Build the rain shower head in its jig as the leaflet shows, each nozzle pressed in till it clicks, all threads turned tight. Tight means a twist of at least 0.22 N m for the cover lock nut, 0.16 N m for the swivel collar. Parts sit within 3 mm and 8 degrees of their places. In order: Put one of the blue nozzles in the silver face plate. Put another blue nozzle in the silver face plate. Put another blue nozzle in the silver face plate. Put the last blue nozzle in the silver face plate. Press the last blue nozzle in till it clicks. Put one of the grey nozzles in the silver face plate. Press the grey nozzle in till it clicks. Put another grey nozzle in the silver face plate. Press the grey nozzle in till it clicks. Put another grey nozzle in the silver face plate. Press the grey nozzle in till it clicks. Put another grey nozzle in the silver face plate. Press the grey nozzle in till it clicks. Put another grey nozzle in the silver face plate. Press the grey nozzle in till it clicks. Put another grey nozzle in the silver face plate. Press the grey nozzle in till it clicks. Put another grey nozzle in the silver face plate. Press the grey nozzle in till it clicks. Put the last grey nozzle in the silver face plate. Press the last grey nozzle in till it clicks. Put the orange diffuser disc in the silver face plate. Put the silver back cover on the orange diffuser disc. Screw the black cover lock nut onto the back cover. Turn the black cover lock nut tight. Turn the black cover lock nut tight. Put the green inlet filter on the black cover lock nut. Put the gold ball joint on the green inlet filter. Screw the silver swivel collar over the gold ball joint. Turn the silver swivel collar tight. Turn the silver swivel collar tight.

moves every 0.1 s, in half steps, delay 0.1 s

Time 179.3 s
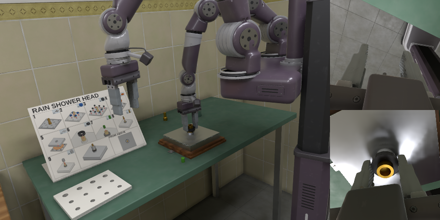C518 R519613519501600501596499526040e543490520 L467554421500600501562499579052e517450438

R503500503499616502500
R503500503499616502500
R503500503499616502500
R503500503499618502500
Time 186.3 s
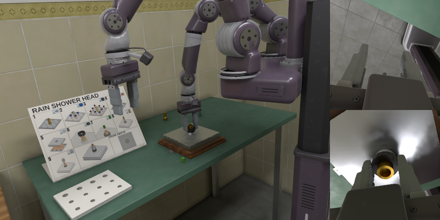C518 R519613519501600500599499517040e543490520 L467553421500600501562499579052e517450438

R502502501499616502500
R503502503499616502500
R503502503499618502500
R503502503499616502500
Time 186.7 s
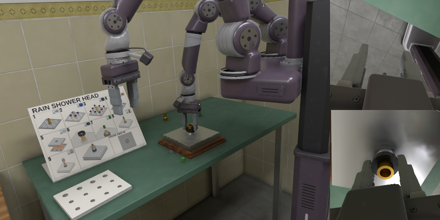C518 R519613519500600500579500439040e543490520 L467553421500600501562499579052e517450438

R504502501500608500514
R504502501500570500500
R503502500500528500500
hold
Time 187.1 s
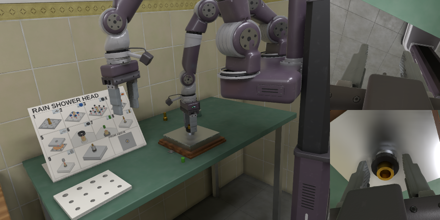C518 R519614519500600500529500404054e543490520 L467553421500600501562499579052e517450438

R502498501500492500500
R503496500500454500500
R503496500500412503500
R503498500500388503500
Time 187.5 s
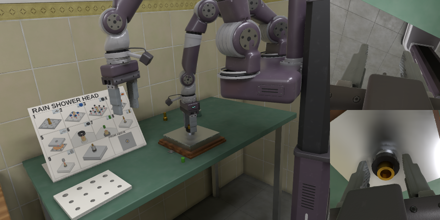C518 R519613519501600500548500412054e543490520 L467554421500600501562499579052e517450438

R503498503500384500500
R502498501500384500500
R503498500502384501500
R503498500502382501500
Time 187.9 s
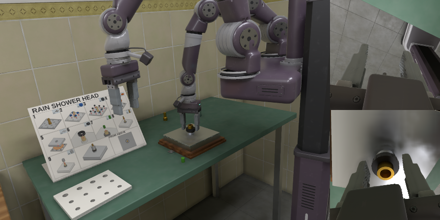C518 R519613519500600500597500476054e543490520 L467553421500600501562499579052e517450438

R503498500500384500500
R503500500500384500500
R502500501502384501500
R502498501502384501500
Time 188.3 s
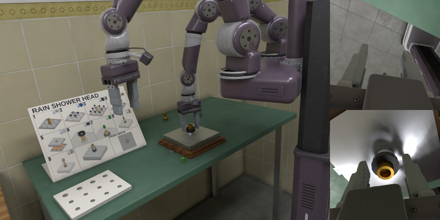C518 R519613519500600500583500556054e543490520 L467553421500600501562499579052e517450438

R503498500500384500500
R504498501500386500500
R503498500502386501500
R503498500502384501500
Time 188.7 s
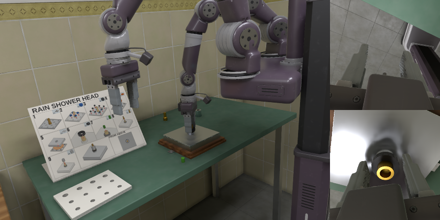C518 R519613519500600500505500600054e543490520 L467554421500600501562499579052e517450438

R503498500502382501500
R502498501502384501500
R502498501502384501500
R502498501500384500500
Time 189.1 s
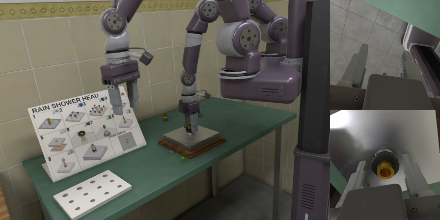C518 R519613519500600500437500578054e544490520 L467553421500600501562499579052e517450438

R503498500500384500500
R503500500502384501500
R503500500502384501500
R503498500502384501500
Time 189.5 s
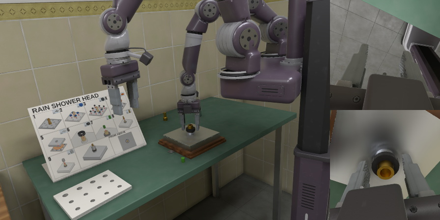C518 R519613519500600500400500495054e544490520 L467554421500600501562499579052e517450438

R503498500502384501500
R502498501502384501500
R502498501500384500500
R504498501500384500500
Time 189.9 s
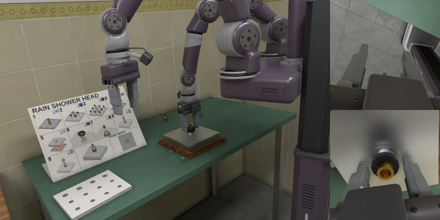C518 R519613519500600500437500423054e544490520 L467553421500600501562499579052e517450438

R503500500502392501460
R503500500502430501460
R503498500500472500460
R503498500500496500490
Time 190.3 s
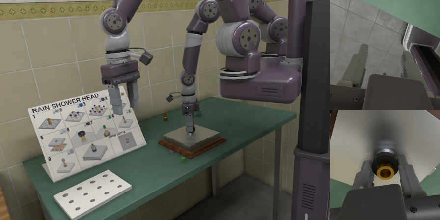C518 R519613519500600500483500401041e544490520 L467553421500600501562499579052e517450438

R503498500500500500490
R503498500500500500490
hold
hold
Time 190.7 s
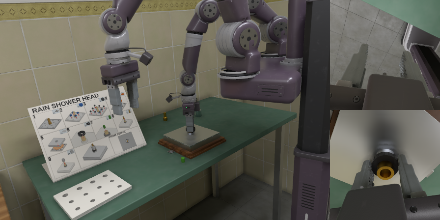C518 R519613519500600500484500401041e544490520 L467554421500600501562499579052e517450438

hold
hold
R503500500500548500500
R503502500500594500500
R503502500500614500500
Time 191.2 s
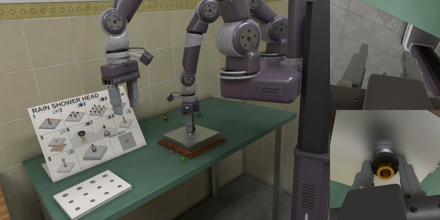C518 R519613519500600500445500416041e544490520 L467553421500600501562499579052e517450438

R503502500497616500500
R503502500497616500500
R503502500498616499500
R503502500500616500500
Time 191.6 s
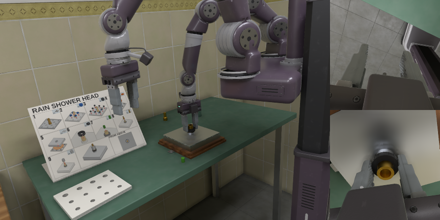C518 R519613519500600500403500474041e544491520 L467554421500600501562499579052e517450438

R503502500499618502500
R503502500497618500500
R503502500497618500500
R503502500500616500500
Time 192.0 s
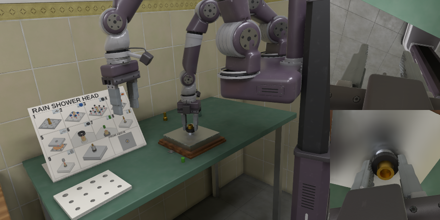C518 R519614519500600500422500563041e544490520 L467553421500600501562499579052e517450438

R503502500498616499500
R503502500498616499500
R503502500498618499500
R503502500497618500500
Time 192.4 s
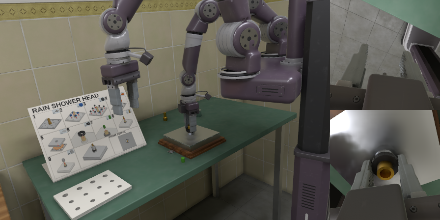C518 R519614519500600501483499599041e543491520 L467553421500600501562499579052e517450438

R502502501497616500500
R502502501497616500500
R502502501497616500500
R502502501497618500500
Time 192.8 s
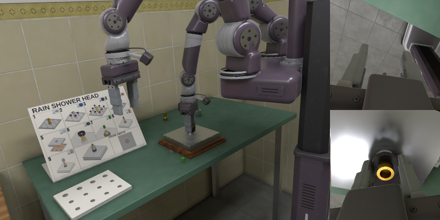C518 R519614519501600501562499579041e543491520 L467553421500600501562499579052e517450438

R502502501499616502500
R502502501499618502500
R502502501499618502500
R502502501499618502500
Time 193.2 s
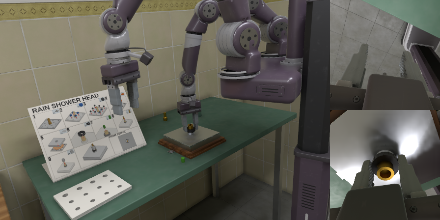C518 R519614519501600500600499507041e543491520 L467553421500600501562499579052e517450438

R502500501499616502500
R502500501499616502500
R502500501500616500500
R502500501500616500500
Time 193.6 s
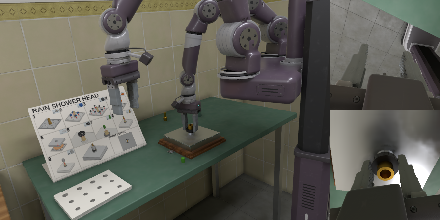C518 R519614519501600500573499431041e543491520 L467554421500600501562499579052e517450438

R503500500500608500513
R503500500500570500500
hold
hold
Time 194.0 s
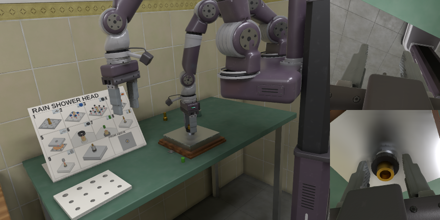C518 R519614519500600500529500404054e543491520 L467553421500600501562499579052e517450438

R502498501502492501500
R502498501502454501500
R503496500500412500500
R503496500500388500500
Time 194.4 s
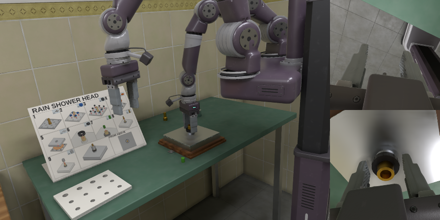C518 R519614519500600500557500418054e543491520 L467553421500600501562499579052e517450438

R503498500500384500500
R504500501500384500500
R503498500500384500500
R502498501500384503500
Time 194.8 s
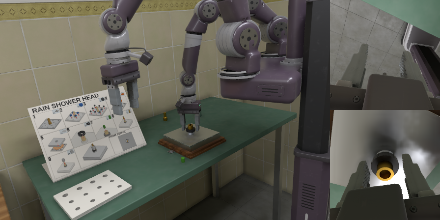C518 R519614519500600500600500497054e543491520 L467553421500600501562499579052e517450438

R502498501502384501500
R504500501500384500500
R503498500500384500500
R503498500500384500500
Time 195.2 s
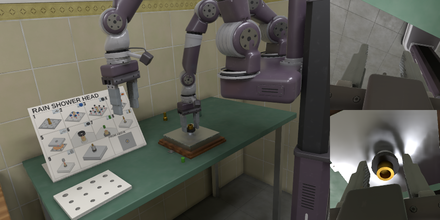C518 R519614519500600500577500564054e543490520 L467554421500600501562499579052e517450438

R503498500502384501500
R503500500502384501500
R502500501502384501500
R502498501500384500500
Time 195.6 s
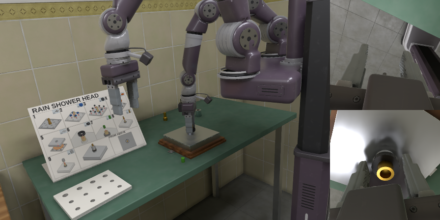C518 R519614519500600500504500600054e543491520 L467553421500600501562499579052e517450438

R503498500500384500500
R503498500502384501500
R503498500502384501500
R503498500502384501500
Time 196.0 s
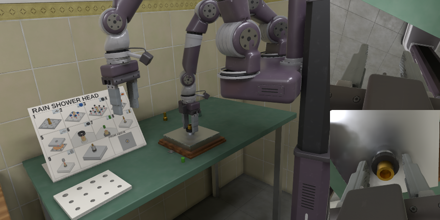C518 R519614519500600500429500570054e543491520 L467554421500600501562499579052e517450438

R502498501502384501500
R502498501502384501500
R503498503500384500500
R504498501500384500500
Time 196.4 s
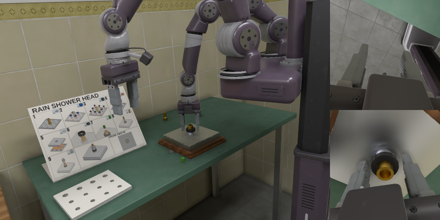C518 R519614519500600500400500494054e544491520 L467554421500600501562499579052e517450438

R503500500502384501500
R503500500502384501500
R503498500502384501500
R503498500502384501500
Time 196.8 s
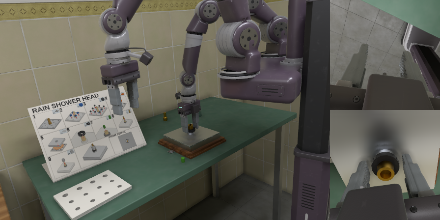C518 R519614519500600500437500422054e544491520 L467554421500600501562499579052e517450438

R502498501500392500460
R502498501500430500460
R502498501499474502460
R503498500499496502490
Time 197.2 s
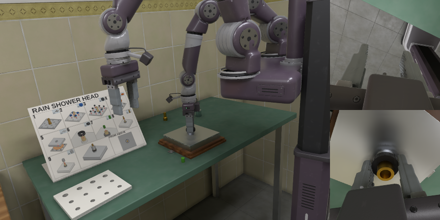C518 R519614519500600500484500401040e544491520 L467554421500600501562499579052e517450438

R503498500500500500490
R503498500500500500490
hold
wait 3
R502500501500546500500
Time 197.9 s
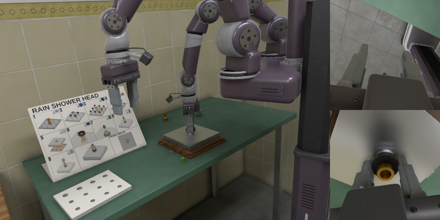C518 R519614519500600500484500401040e544491520 L467554421500600501562499579052e517450438

R502500501500594500500
R502502501500616500500
R502502501499616502500
R502502501497616500500
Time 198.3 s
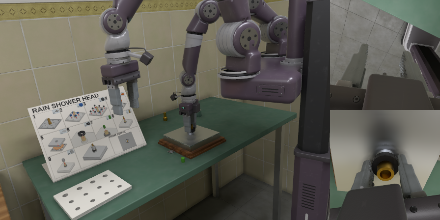C518 R519614519500600500429500429040e544491520 L467553421500600501562499579052e517450438

R502502501497616500500
R502502501499616502500
R502502501500616500500
R502502501500616500500
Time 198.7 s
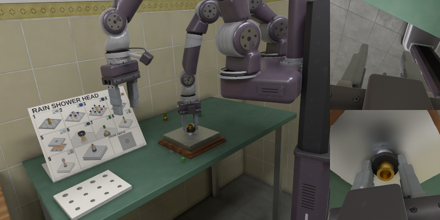C518 R519614519500600500400500505040e544491520 L467554421500600501562499579052e517450438

R503502500499618502500
R503502500499618502500
R503500500499616502500
R503500500498614499500
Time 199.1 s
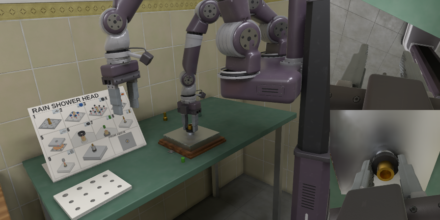C518 R519614519500600500445500584040e544491520 L467554421500600501562499579052e517450438

R503500500498616499500
R503500500497618500500
R503500500497616500500
R503500500497616500500
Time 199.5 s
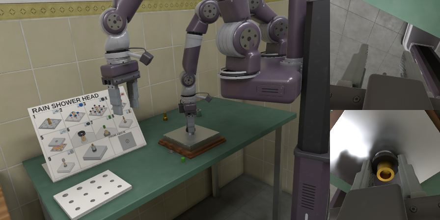C518 R519614519500600501514499599040e543491520 L467553421500600501562499579052e517450438

R503500500497616500500
R503500500497618500500
R503500500497618500500
R503500500497616500500
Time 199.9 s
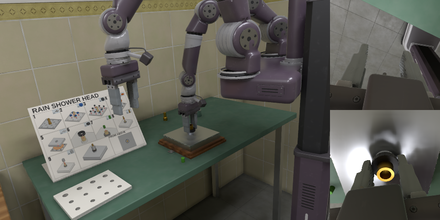C518 R519614519501600501583499556040e543491520 L467554421500600501562499579052e517450438

R503500500499616502500
R503500500499616502500
R503500500499616502500
R503500500499616502500
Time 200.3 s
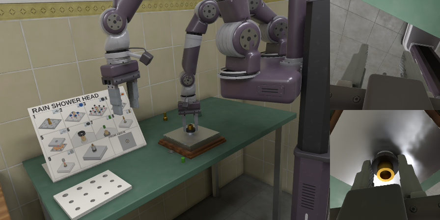C518 R519614519501600500597499476040e543491520 L467553421500600501562499579052e517450438

R503500500499616502500
R503500500500616500500
R503500500500608500514
R502500501500570500500
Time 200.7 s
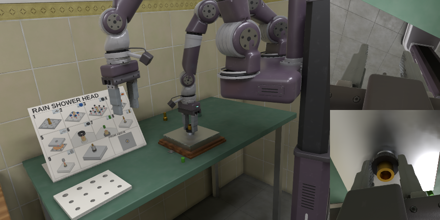C518 R519614519500600500548500412041e543491520 L467554421500600501562499579052e517450438

hold
hold
R503498500500492500500
R503496500502456501500
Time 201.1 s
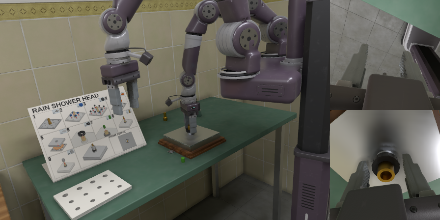C518 R519615519500600500529500404054e543491520 L467553421500600501562499579052e517450438

R503496500502416501500
R503496500500394500500
R503498500500390500500
R502498501500390500500
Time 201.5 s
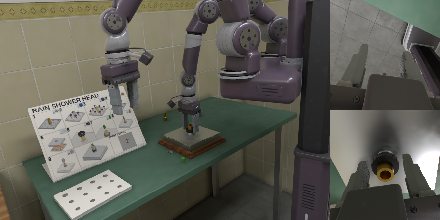C518 R519614519500600500577500437054e543491520 L467553421500600501562499579052e517450438

R502500501500390500500
R503500500500390500500
R503498500502390501500
R503498500500390503500
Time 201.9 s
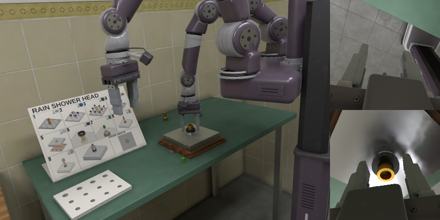C518 R519614519500600500599500510054e543491520 L467554421500600501562499579052e517450438

R503498500500390500500
R503498500500390500500
R502498501500390500500
R502500501502390501500
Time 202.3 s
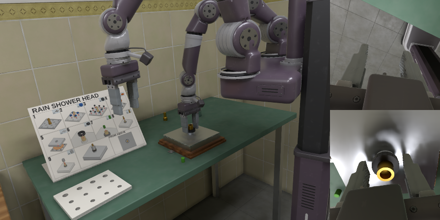C518 R519614519500600500563500578054e543491520 L467553421500600501562499579052e517450438

R503500500502390501500
R503498500502390501500
R503498500500388500500
R503498500500390500500
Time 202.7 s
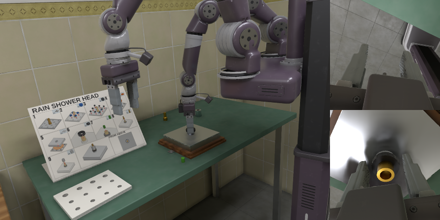C518 R519614519500600500479500598054e543491520 L467553421500600501562499579052e517450438

R504498501502398501460
R502498501502434501460
R503498500500474500460
R503498500500496500490
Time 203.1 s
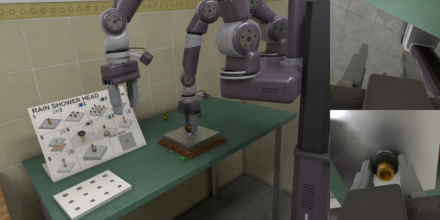C518 R519614519500600500435500576041e543491520 L467553421500600501562499579052e517450438

R503498500500500500490
R503498500500500500490
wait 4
R503500500500546500504
R503502500500592500500
